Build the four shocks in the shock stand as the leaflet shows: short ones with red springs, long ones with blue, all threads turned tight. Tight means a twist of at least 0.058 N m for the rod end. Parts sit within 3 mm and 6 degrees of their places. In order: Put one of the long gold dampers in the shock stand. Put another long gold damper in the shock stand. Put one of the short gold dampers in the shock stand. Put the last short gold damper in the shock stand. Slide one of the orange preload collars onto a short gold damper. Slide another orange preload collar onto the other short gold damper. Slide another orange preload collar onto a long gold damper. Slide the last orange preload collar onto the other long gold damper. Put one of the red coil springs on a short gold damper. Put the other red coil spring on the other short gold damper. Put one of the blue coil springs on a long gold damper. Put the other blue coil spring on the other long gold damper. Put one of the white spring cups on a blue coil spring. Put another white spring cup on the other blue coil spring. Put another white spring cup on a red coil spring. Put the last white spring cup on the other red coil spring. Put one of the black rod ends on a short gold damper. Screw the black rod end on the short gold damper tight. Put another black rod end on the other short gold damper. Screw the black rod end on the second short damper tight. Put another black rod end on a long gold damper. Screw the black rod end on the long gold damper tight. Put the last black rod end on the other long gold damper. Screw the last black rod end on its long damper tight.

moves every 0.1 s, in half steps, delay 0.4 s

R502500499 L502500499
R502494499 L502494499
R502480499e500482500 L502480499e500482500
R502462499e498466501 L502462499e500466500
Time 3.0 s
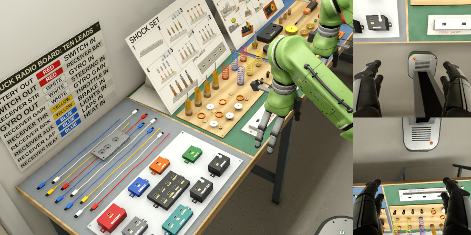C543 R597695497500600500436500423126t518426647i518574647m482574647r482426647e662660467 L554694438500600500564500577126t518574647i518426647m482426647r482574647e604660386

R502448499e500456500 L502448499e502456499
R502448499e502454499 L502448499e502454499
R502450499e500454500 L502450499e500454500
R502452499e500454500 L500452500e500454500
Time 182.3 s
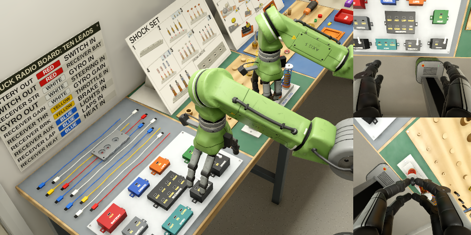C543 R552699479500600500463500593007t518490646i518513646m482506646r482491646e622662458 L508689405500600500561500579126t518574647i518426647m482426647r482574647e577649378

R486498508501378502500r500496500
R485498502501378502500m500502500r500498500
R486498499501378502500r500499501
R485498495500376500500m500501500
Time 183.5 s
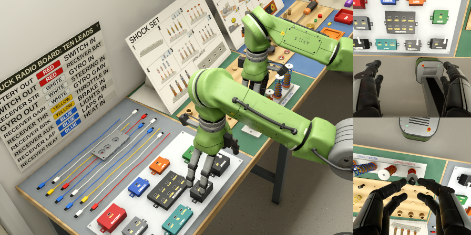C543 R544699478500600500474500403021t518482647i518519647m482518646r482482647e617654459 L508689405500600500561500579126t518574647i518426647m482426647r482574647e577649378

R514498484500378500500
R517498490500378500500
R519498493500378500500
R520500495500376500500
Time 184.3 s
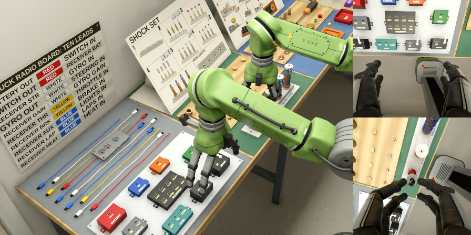C543 R547699473500600500600500491021t518482647i518519647m482518646r482482647e622650456 L508689405500600500561500579126t518574647i518426647m482426647r482574647e577649378

R516500514500376500500
R512500516500378500500
R508498516500380500500
R505498516500392500500
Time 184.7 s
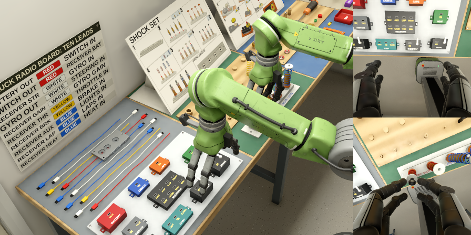C543 R551699474500600500571500571021t518482647i518519647m482518646r482482647e625648456 L508689405500600500561500579126t518574647i518426647m482426647r482574647e577649378

R502498515500412500500
R502498508500448500500
R502498503500480500500
hold
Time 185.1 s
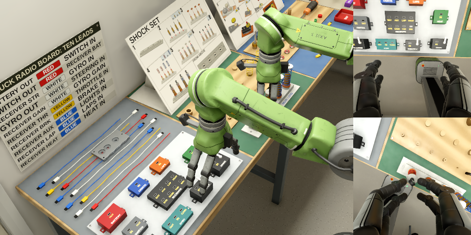C543 R552699477500600500495500600021t518482647i518519647m482518646r482482647e627644457 L508689405500600500561500579126t518574647i518426647m482426647r482574647e577649378

hold
Rt500503500i500497500m500498500r500504500
Rt500505500i500494500m500496500r500506500
Rt500505500m500496500
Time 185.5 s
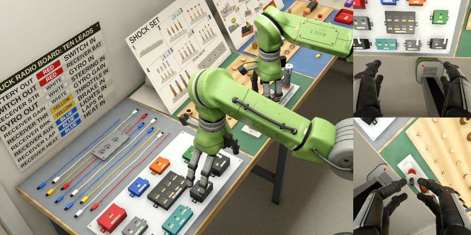C543 R552699479500600500472500596021t518482647i518519647m482518646r482482647e626643457 L508689405500600500561500579126t518574647i518426647m482426647r482574647e577649378

Rt500505500i500494500m500495500r500506500
Rt500505500i500494500m500495500r500506500
Rt500505500i500494500m500495500r500506500
Rt500505500i500494500m500495500r500506500
R503500498500506500500t500500499i500499499m500495500r500505499
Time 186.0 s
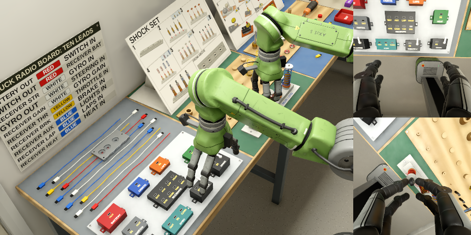C543 R552699479500600500473500596010t518487647i518513647m482514646r482487647e626643457 L508689405500600500561500579126t518574647i518426647m482426647r482574647e577649378

R503500493500534500500m500495500
R503500489500568500500t500503499i500495498m500499500
R501498486500598500500t500512496i500484494m500488494r500514494
R499500482500614500500t500520491i500473487m500477487r500525486
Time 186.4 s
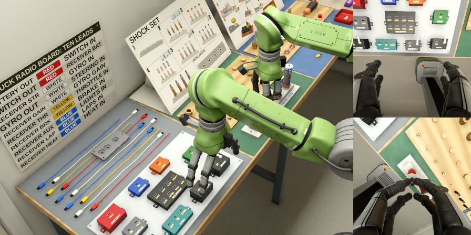C543 R552699478500600500474500597005t518490648i518511648m482509647r482494647e626643457 L508689405500600500561500579126t518574647i518426647m482426647r482574647e577649378

R494500483500622500500t500525486i500466479m500470480r500531479
R493500485500624500500m500471481
R488500488500624500500t500523487
R486500492500622500500i500467480
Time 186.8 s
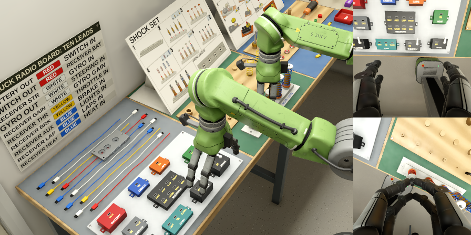C543 R552699476500600500535500594002t518491647i518509647m482507646r482496646e626646456 L508689405500600500561500579126t518574647i518426647m482426647r482574647e577649378

R485498495500624500500
R485498498500624500500
R483500503501624502500
R485500507501622502500
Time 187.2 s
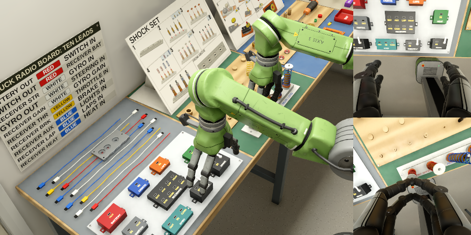C543 R549699473500600500594500534001t518492647i518509647m482506646r482497646e623649456 L508689405500600500561500579126t518574647i518426647m482426647r482574647e577649378

R487498510500622500500
R489498513498622501500
R494500518500624500500
R497500518500624500500
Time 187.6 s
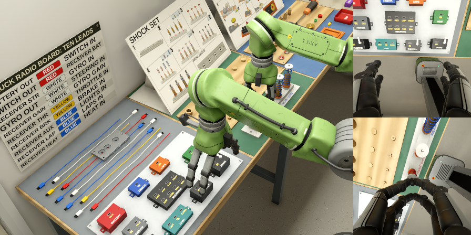C543 R546699473500600500586500449001t518492647i518509647m482506646r482497646e620652456 L508689405500600500561500579126t518574647i518426647m482426647r482574647e577649378

R501500518500624500500
R506498517501622502500
R510498517501622502500
R512500516500624500500
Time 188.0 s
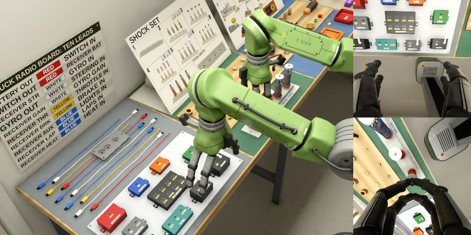C543 R543699477500600500517500401001t518492647i518509647m482506646r482497646e617653458 L508689405500600500561500579126t518574647i518426647m482426647r482574647e577649378

R516500514500622500500
R518500510500624500500
R520500506500622500500
R521500504500624500500
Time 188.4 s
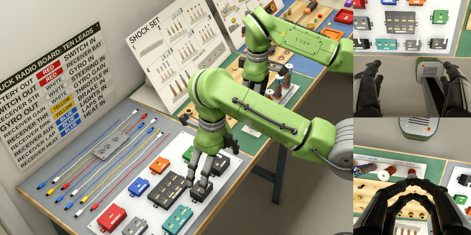C543 R545699480500600500435500424001t518492647i518509647m482506646r482497646e617655460 L508689405500600500561500579126t518574647i518426647m482426647r482574647e577649378

R521500499500622500500
R520500495500622500500
R520500490500624500500
R516500488500622500500
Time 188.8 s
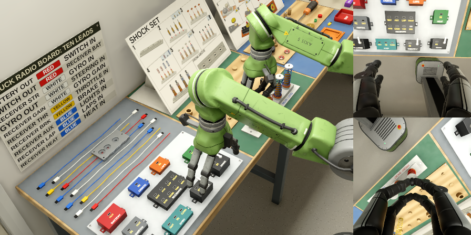C543 R548699482500600500400500501001t518492647i518509647m482506646r482497646e619658460 L508689405500600500561500579126t518574647i518426647m482426647r482574647e577649378

R513500487500608500500
R510500489500588500500
R506500491500552500500
R502500496500520500500
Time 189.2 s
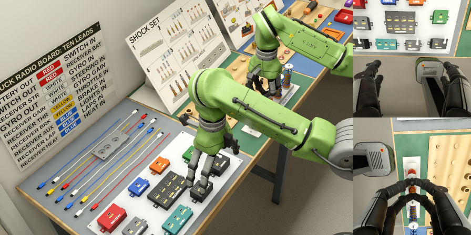C543 R551699480500600500436500577001t518492647i518509647m482506646r482497646e622662459 L508689405500600500561500579126t518574647i518426647m482426647r482574647e577649378

hold
hold
Rt500518491i500474486m500478487r500523486
Rt500506497i500491496m500492496r500508496
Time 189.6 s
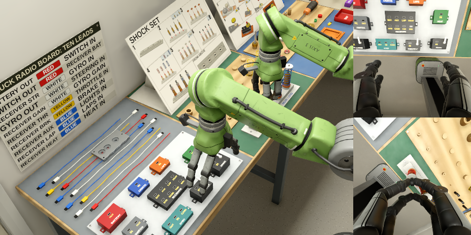C543 R552699478500600500472500596001t518492647i518509647m482506646r482497646e622663458 L508689405500600500561500579126t518574647i518426647m482426647r482574647e577649378

Rt500499500i500501500m500501500r500499500
R503500501500494500500t500499500i500501500r500499500
R501500506500466500500t500499500i500502500m500501500r500499500
R499500510500430500500t500498500i500502500m500502500r500498500
R494500513500400500500t500495500i500505500m500505500r500493500
R489500513500386500500t500490499i500509499m500508500r500488500
R486498511500380500500t500492499i500507499m500508500r500489500
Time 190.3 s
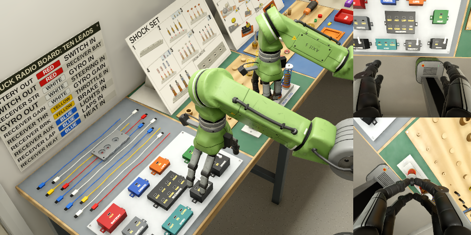C543 R552699479500600500469500595005t518490647i518511647m482509646r482495646e622663458 L508689405500600500561500579126t518574647i518426647m482426647r482574647e577649378

R485496507500378500500t500496500i500504500
R485496502500376500500
R486498499501376502500t500501500
R485498495501378502500t500501500
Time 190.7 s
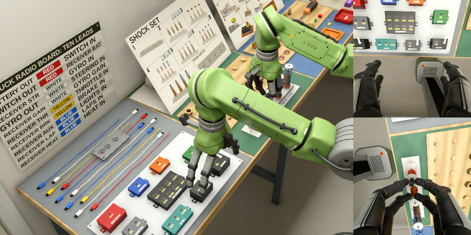C543 R550700481500600500415500552018t518483646i518517647m482514646r482487646e620660460 L508689405500600500561500579126t518574647i518426647m482426647r482574647e577649378

R488498491500378500500
R488498488500378500500
R491498485500378500500
R496498482501376502500
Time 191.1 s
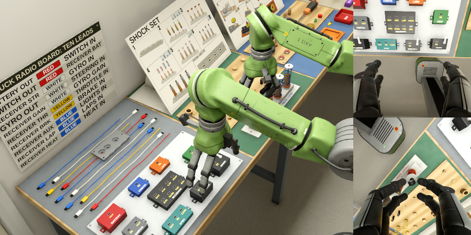C543 R546700482500600500405500468022t518481646i518519647m482518646r482482646e618657460 L508689405500600500561500579126t518574647i518426647m482426647r482574647e577649378

R500498481501376502500
R503498482500376500500
R507498481500378500500
R511498484500378500500
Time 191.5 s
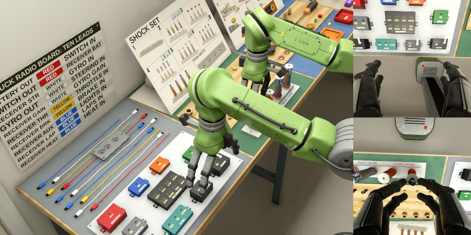C543 R544700479500600500463500407022t518481647i518519647m482518646r482482646e616655459 L508689405500600500561500579126t518574647i518426647m482426647r482574647e577649378

R515500486500378500500
R516500488500376500500
R518500491500376500500
R520498495500378500500
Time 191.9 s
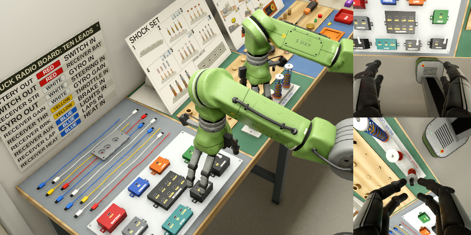C543 R544700475500600500548500412022t518481647i518519647m482518646r482482646e618653457 L508689405500600500561500579126t518574647i518426647m482426647r482574647e577649378

R521498499500378500500
R521498504500378500500
R521500508500378500500
R519498512500378500500
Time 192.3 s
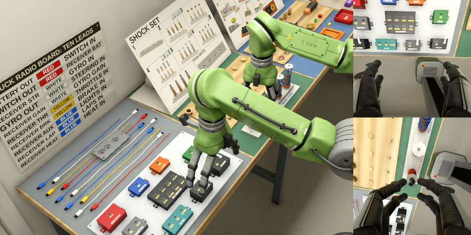C543 R547700473500600500598500481022t518481647i518519647m482518646r482482646e622652456 L508689405500600500561500579126t518574647i518426647m482426647r482574647e577649378

R516498514500378500500
R509498515500376500500
R508500516500378500500
R505498516500392500500
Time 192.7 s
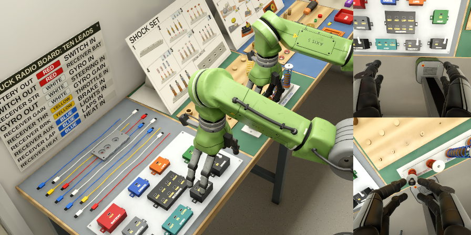C543 R551700474500600500578500562022t518481647i518519647m482518646r482482646e625650456 L508689405500600500561500579126t518574647i518426647m482426647r482574647e577649378

R504498514500412500500
R502498508500448500500
hold
R502500499
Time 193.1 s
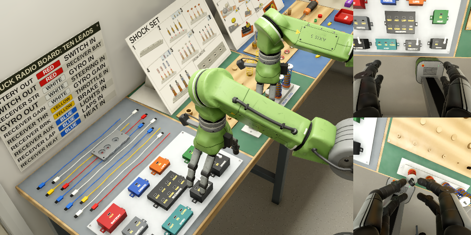C543 R552700477500600500504500600022t518481647i518519647m482518646r482482646e626646457 L508689405500600500561500579126t518574647i518426647m482426647r482574647e577649378

R502500499501500502500
hold
hold
Rt500503500i500497500m500498500r500502500
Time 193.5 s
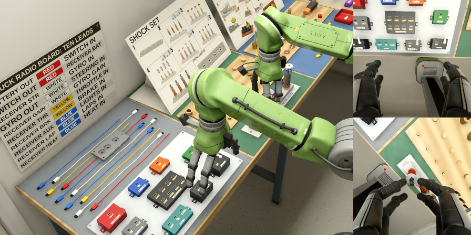C543 R552699479500600500473500596022t518481647i518519647m482518646r482482646e626645457 L508689405500600500561500579126t518574647i518426647m482426647r482574647e577649378

Rt500505500i500494500m500496500r500505500
hold
Rt500505500i500494500m500496500r500505500
Rt500505500i500494499m500496500r500505500
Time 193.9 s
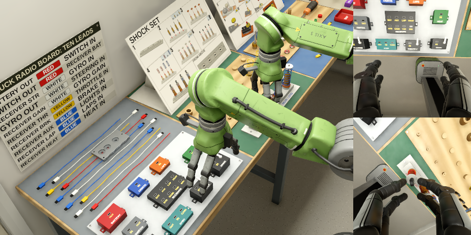C543 R552700478500600500472500596021t518482647i518519647m482518646r482482646e626645457 L508689405500600500561500579126t518574647i518426647m482426647r482574647e577649378

Rt500505500i500494499m500496500r500505500
Rt500505500i500495500m500496500r500505500
R503498501500502500500t500499500i500501500m500496500r500505500
R503500501500500500500i500500499m500496500r500505500
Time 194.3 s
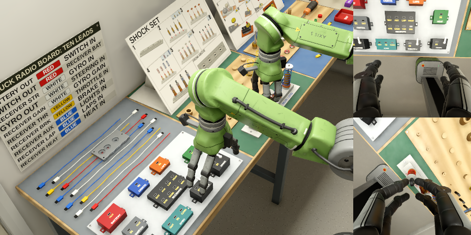C543 R552700478500600500472500596007t518488647i518512647m482514646r482488647e626645457 L508689405500600500561500579126t518574647i518426647m482426647r482574647e577649378

R503500501500504500500t500499499i500500499m500496500
R504500495500532500500m500496501
R503498489500566500500t500505498i500494498m500495498r500506497
R502498485498594501500t500514494i500482492m500483491r500519490
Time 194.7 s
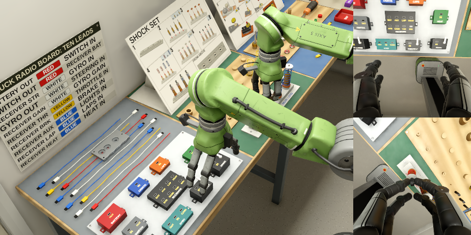C543 R552700479500600500473500596007t518489647i518511647m482509646r482493647e626645457 L508689405500600500561500579126t518574647i518426647m482426647r482574647e577649378

R500498484498608501500t500521489i500471483m500472481r500530481
R495498484500616500500t500523488i500468481m500470480r500532479
R491498485500618500500i500469481m500470480
R490498487500620500500
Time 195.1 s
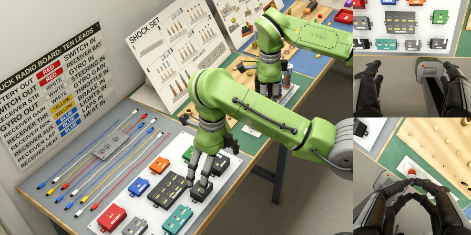C543 R552700477500600500513500599004t518490646i518510646m482507646r482495646e627647456 L508689405500600500561500579126t518574647i518426647m482426647r482574647e577649378

R489498490500618500500
R487498494500618500500
R485498498500618500500
R484498500500618500500
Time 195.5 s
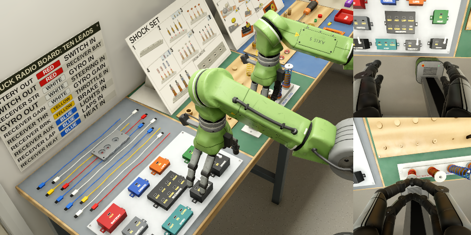C543 R550700474500600500582500558001t518492646i518509646m482506646r482496646e625650456 L508689405500600500561500579126t518574647i518426647m482426647r482574647e577649378

R484498505500618500500
R486498508501620502500
R488498512501620502500
R492496514500618500500
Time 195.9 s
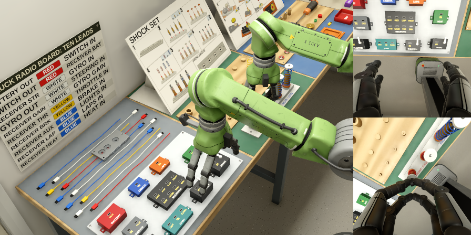C543 R547700473500600500598500478001t518492646i518509646m482506646r482496646e621652456 L508689405500600500561500579126t518574647i518426647m482426647r482574647e577649378

R496496516498618501500
R500498519500618500500
R504498518500620500500
R506498517500620500500
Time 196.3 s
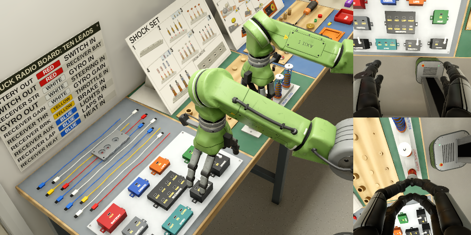C543 R544700475500600500549500413001t518491646i518509646m482506646r482496646e617653457 L508689405500600500561500579126t518574647i518426647m482426647r482574647e577649378

R509498515500618500500
R514498515500618500500
R516498514500618500500
R517498508500618500500
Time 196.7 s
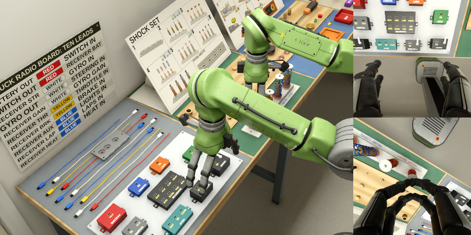C543 R544700479500600500468500405001t517491646i518509646m482506646r482496646e617655459 L508689405500600500561500579126t518574647i518426647m482426647r482574647e578649378

R519498505500618500500
R520498502500620500500
R521498499500618500500
R518498496500616500500t503522488i499469481
